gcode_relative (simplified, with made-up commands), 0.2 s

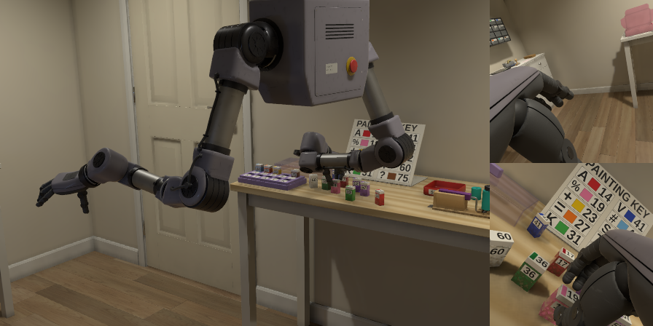R 232 -452 52, 0 -30 -95, 3 -95 30, 29, tips 15 25 124, 22 69 126, 5 69 126, -11 40 66, -27 38 59. L 532 435 123, 49 -8 -87, -72 -60 -34, 96, tips 15 12 123, 26 -105 124, 5 -106 125, -16 -106 122, -40 -102 103. Base. Camera -896 1216 572, 67 -71 -22, -73 -68 -3

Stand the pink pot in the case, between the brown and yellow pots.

T1 G91 G1 X0.2 Y-0.9 Z-7.1 A0.0 B0.0 C0.0 S19.0
T1 M100 (thumb) 0.0 4.1 -0.8
T1 M100 (index) -1.0 -3.0 0.0
T1 M100 (middle) 0.0 -4.0 0.0
